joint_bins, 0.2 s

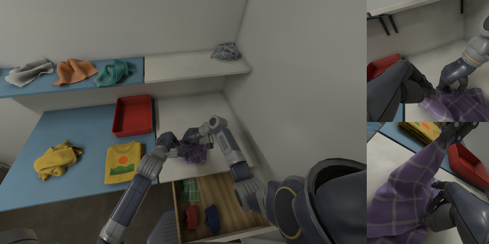R joints 23 21 -28 70 45 -76 -74, 487 -128 775, 1 0 -100, 31 95 0, 45, tips 16 34 124, 23 125 115, 4 65 125, -12 65 121, -28 67 109. L joints -48 -4 12 107 -12 -48 46, 440 -44 900, 22 -44 -87, -97 0 -24, 0, tips 11 -52 121, 20 -41 122, 3 -54 129, -13 -47 122, -28 -49 110. Torso joints 637. Base. Head -10 52. Camera 110 -18 1492, 60 -10 -79, -17 -98 0

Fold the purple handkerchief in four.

128 128 128 128 128 128 128 121 128 128 128 128 128 128 128 128 128 128 128 128 128 128 128 128 128 128 128 128 128 128 1 128 128 128 128 128 128 128 128 128 128 128 128 128 128 128 128 128 128 128 128 128
